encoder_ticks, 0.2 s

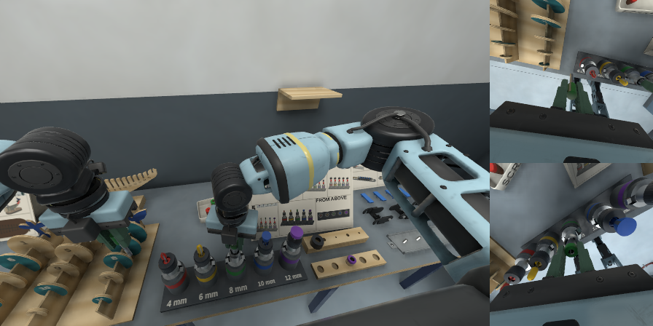R joints 110 18 -105 115 95 -75 -66, 332 -29 180, 0 0 -100, -32 -95 0, 23. L joints 116 53 -95 129 103 -91 75, 330 211 274, 1 1 -100, -2 -100 -1, 15. Torso joints 514. Base. Head -10 36. Camera 103 -16 605, 80 -15 -58, -18 -98 0
3296,2257,858,3360,3130,1189,1296,23,3367,2648,969,3512,3223,1011,2896,15,514,0,0,2048,1931,2452

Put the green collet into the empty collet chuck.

3283,2252,841,3358,3109,1205,1301,0,3368,2648,970,3512,3223,1010,2896,0,514,0,0,2048,1931,2452
